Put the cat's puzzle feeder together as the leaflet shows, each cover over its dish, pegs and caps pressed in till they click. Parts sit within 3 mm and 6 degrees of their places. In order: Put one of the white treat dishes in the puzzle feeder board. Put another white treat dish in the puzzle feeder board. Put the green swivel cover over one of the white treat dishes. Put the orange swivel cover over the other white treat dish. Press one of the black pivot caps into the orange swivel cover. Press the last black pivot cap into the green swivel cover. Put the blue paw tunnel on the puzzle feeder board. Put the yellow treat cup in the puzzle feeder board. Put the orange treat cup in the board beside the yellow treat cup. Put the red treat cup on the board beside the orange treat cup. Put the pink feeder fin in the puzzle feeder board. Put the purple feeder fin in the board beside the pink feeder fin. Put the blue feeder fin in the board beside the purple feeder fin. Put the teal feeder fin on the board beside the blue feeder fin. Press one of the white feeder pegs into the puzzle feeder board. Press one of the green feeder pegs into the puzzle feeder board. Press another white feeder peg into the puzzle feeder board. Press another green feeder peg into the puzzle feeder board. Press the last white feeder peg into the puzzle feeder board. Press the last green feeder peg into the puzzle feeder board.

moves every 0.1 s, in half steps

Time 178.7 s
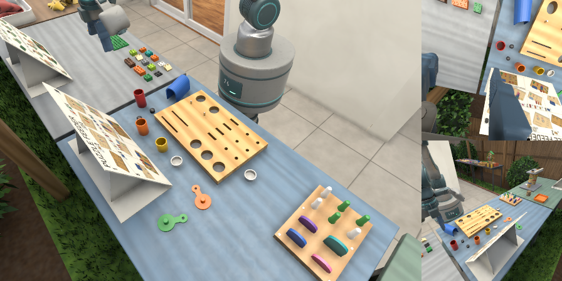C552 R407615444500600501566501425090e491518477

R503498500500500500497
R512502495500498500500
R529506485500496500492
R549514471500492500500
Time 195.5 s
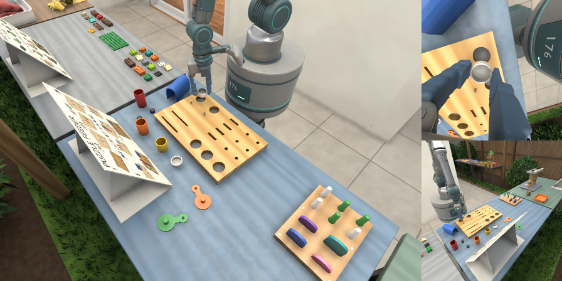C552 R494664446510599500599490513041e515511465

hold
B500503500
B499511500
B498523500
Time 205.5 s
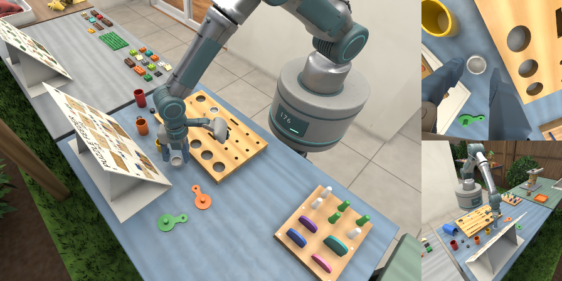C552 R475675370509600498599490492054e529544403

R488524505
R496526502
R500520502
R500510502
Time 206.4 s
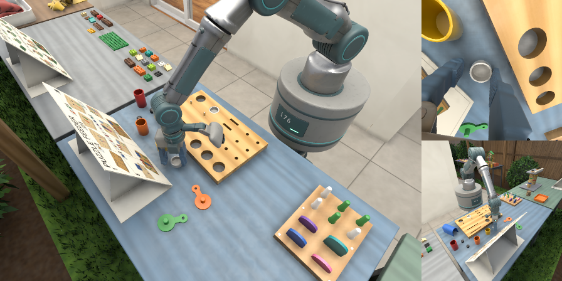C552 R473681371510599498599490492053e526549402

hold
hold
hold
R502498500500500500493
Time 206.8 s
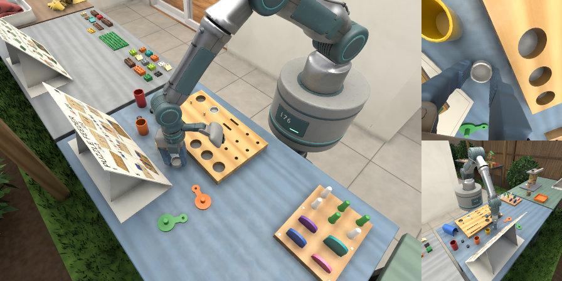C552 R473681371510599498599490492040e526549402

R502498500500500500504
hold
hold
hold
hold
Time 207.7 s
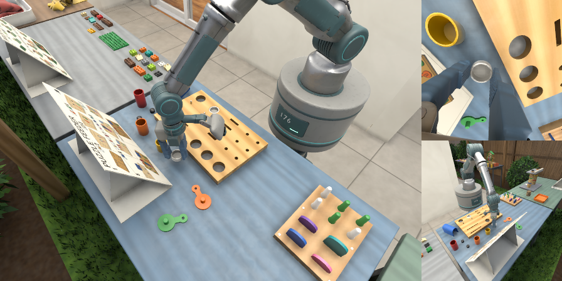C552 R474673374509600497599490493041e529543404

R519446575
R524458597
R529470612
R530480622
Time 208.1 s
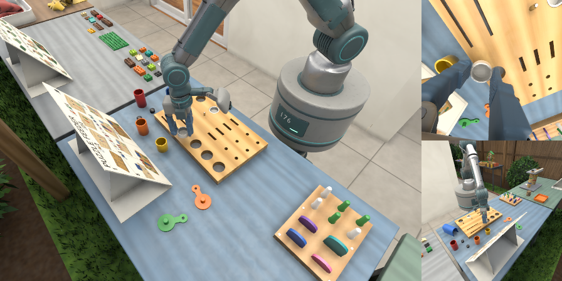C552 R479665395510599497599490493041e534532416

R530486626
R533490628
R532492624
R532492620
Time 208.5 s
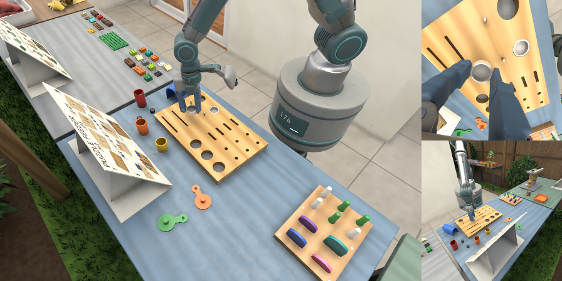C552 R485663422510599496599490493041e537525431

R527496610
R525500601
R522506587504498500500
R519510573
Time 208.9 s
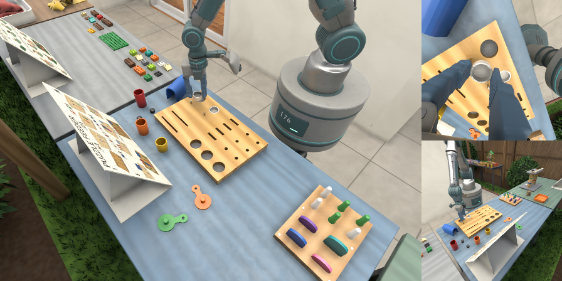C552 R490664443510599497599490493041e539523442

R515518555
R510524539
R507524520
R504520506
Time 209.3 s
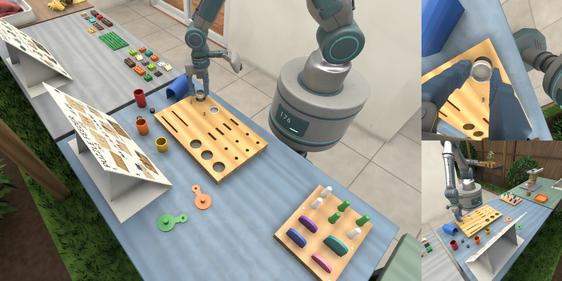C552 R492669449510599498599490493041e537525447

R502512500
R502506500
hold
hold
hold
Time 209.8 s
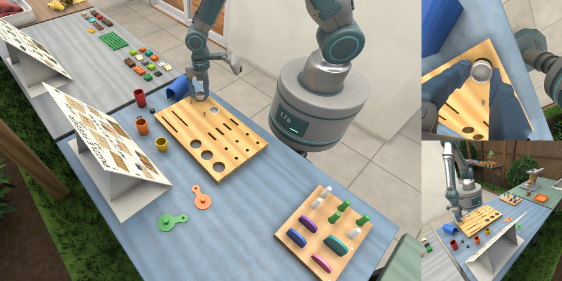C552 R492671450510599498599490493041e536526447

R504500502498502502500
R506504506
R506504506
R504504502
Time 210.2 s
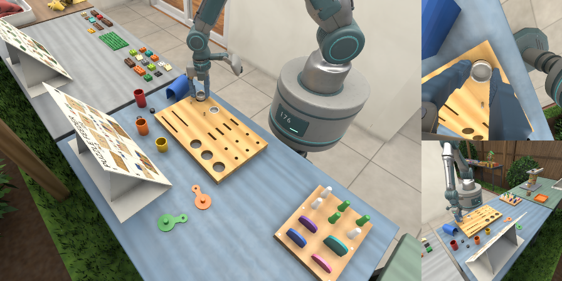C552 R492672450509600497599491493041e536526448

R502504500
R502504500
R502504500
R502504500
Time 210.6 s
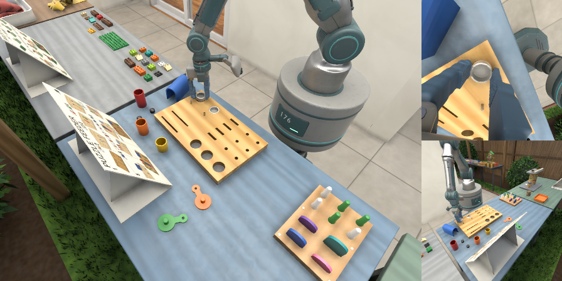C552 R492674450509600497599490493041e535527448

R502506500
R502508500
hold
hold
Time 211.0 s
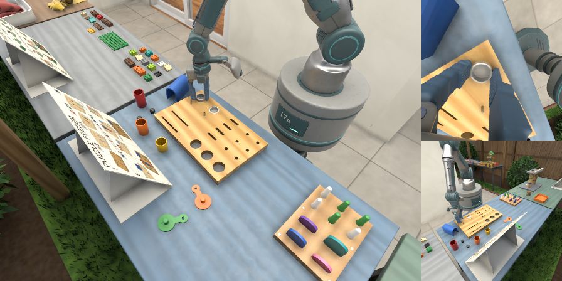C552 R492675450509600497599491493041e533528448

hold
R502498502500500500510
R502498502500500500508
hold
hold
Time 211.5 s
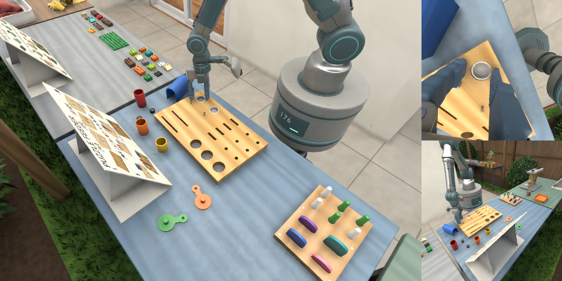C552 R492675450509600497599491493048e534528448

R502498500
hold
hold
R504494500
R506486500
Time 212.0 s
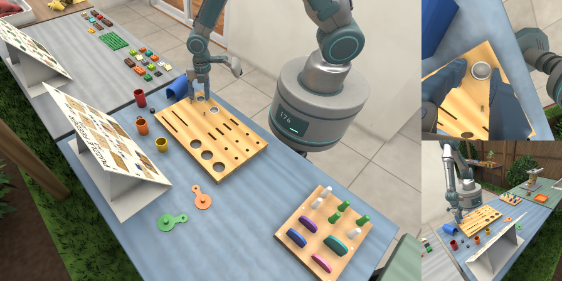C552 R492675450509600497599490493049e534528448

R504474500
R501464492
R501458482500502500500
R501460458500504500495
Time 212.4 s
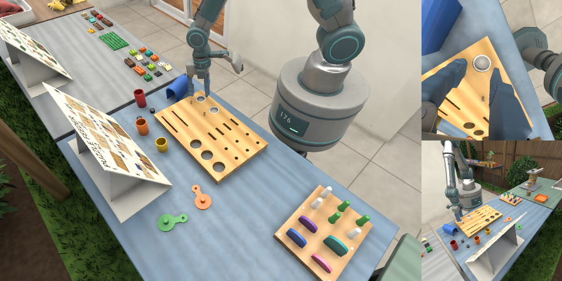C552 R492667448509600497599491492049e538524446

R499464430500506500500
R498474404500510500490
R495484386500514500500
R496492376498516500495
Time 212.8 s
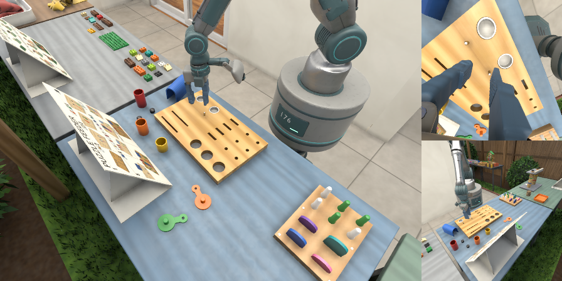C552 R491663426509600497598491483035e541522436

R495496371498516500500
R498500372498518500495
R498500372498520500500
R495500371498520500500
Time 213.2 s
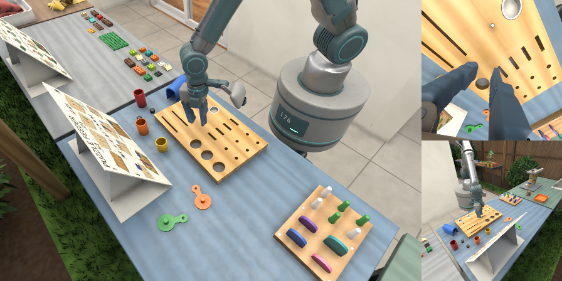C552 R490663399508600497595491470029e541524422

R496500372498520501500
R496502371498520501500
R495500372496520501500
R495500372496520502500
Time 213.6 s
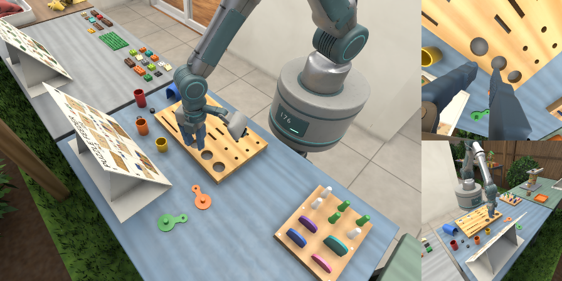C552 R488664372507600495589492456029e541529408

R494500373498522501500
R489502371498520501500
R483502372498520501500
R475500377498518501500
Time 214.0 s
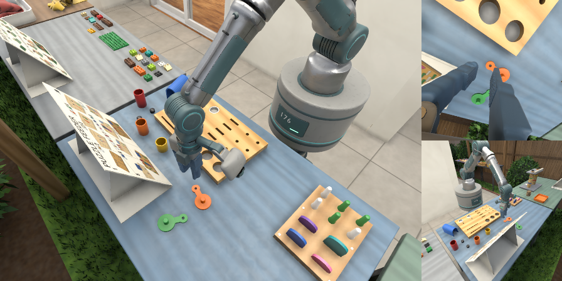C552 R485664345506600495582492443028e540538394

R466500383498516501500
R459502394498514501500
R454504409497512500500
R455506424496510501500
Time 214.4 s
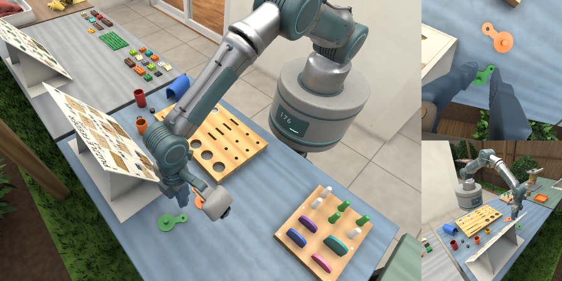C552 R476665323506600495576492435029e537553383

R458514436497508503500
R467522452
R476532470499504501500
R487532485
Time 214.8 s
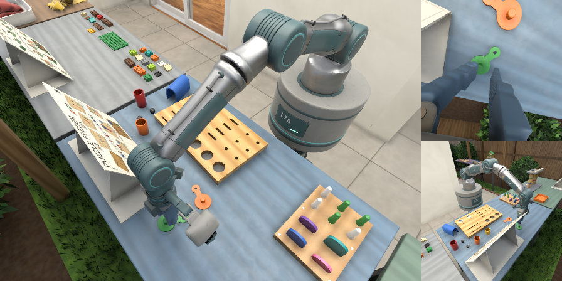C552 R470670314505600494573493432029e533568377

R496526496
R500516500
R501508501
hold
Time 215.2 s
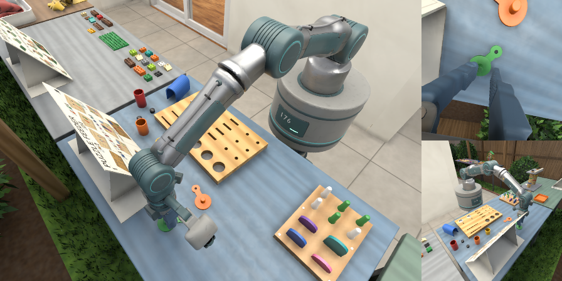C552 R469674313505600494573493432029e532572376

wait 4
R501498504
hold
hold
R501496501
hold
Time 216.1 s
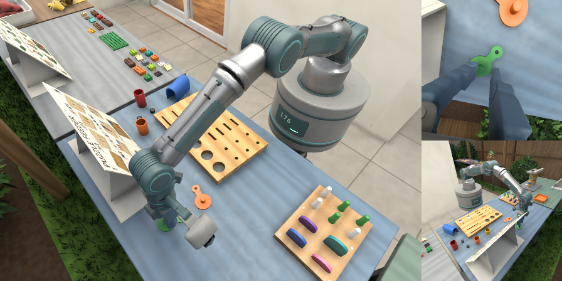C552 R469674314504600494573493432029e532571376

hold
R496500504
R490502507500500497500
R485502508
R487506506
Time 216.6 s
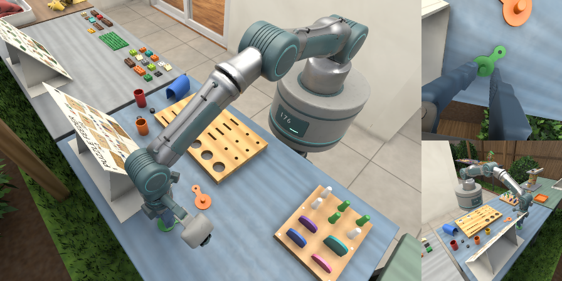C552 R467675314506600494573492432029e530575376

R494522505
R498538504
R500530503
R500514503
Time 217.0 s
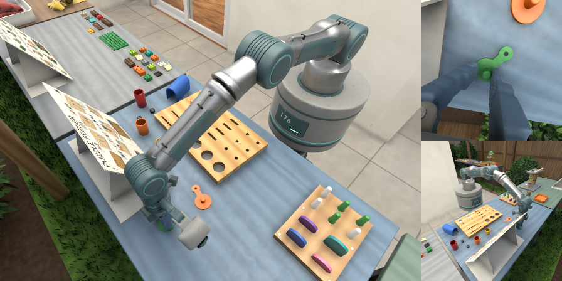C552 R466681315506600494573492432029e529580376

hold
hold
R501496501500500500481
hold
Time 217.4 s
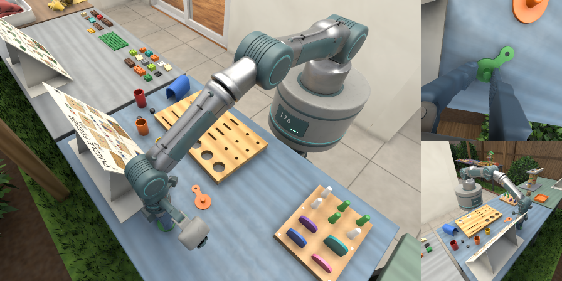C552 R466681315506600494573492432027e529580376

hold
R503498503
hold
R503498503500500500495
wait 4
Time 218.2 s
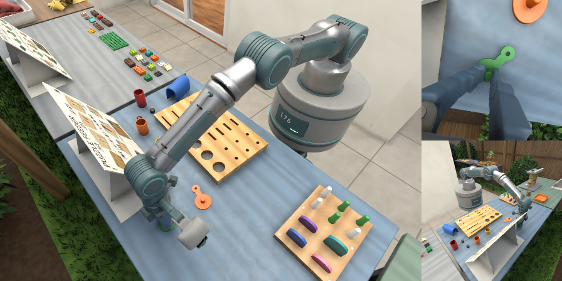C552 R466681315506600494573491432014e529580376

R506480503500502500500
R511460506500506500500
R530446518500516500500
R553448532500526500500
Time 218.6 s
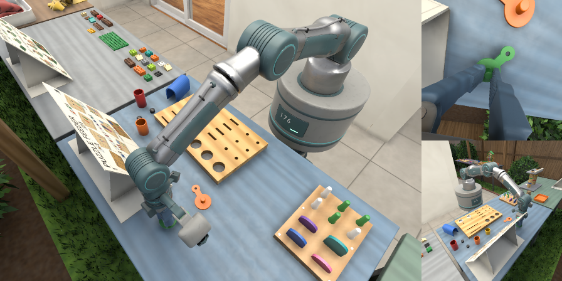C552 R468675317506600494569491428014e531571378

R573458546500534500500
R582472555501540498500
R575484570501546498500
R560486584501550498500
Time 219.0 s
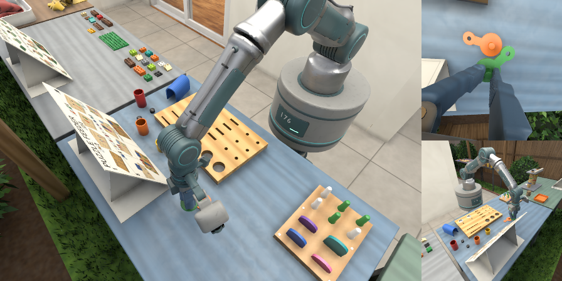C552 R484669328503600492545491411014e540548384

R541486603501558498500
R526486618501566498500
R513486628502572499500
R505486630502576498500
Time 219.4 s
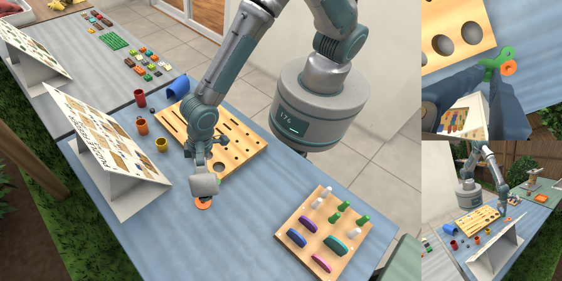C552 R490667352499600491499491400014e543533396

R496486628502578500500
R493488626502578500500
R491488626502578499500
R489486627502580499500
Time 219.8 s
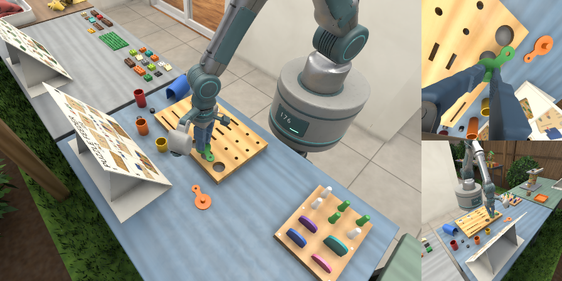C552 R489665379495600492444490418014e544525411

R490486629504580499500
R492486630504578499500
R492488632503576500500
R492488632503574502500
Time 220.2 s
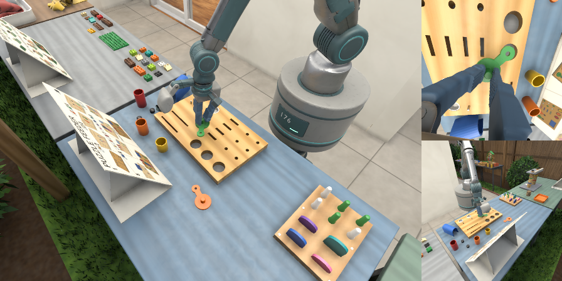C552 R487662406492600496407491463014e545520424

R492488631504568502500
R490488626504562499500
R491490618502554498500
R492494606502544500500
